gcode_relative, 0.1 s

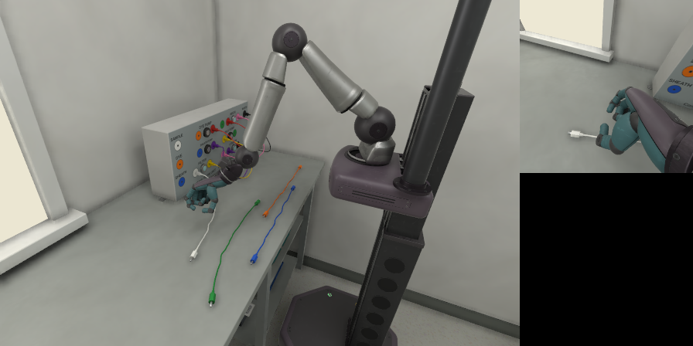R 514 296 953, -3 51 -86, 100 5 0, 13, tips 18 27 106, 17 67 108, 6 43 74, -10 40 66, -21 39 59. Base. Camera 74 862 1455, 34 -82 -45, -92 -40 4

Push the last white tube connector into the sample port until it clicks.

G91 G1 X-3.4 Y11.7 Z-16.7 A-0.7 B-0.1 C1.1 S12.9
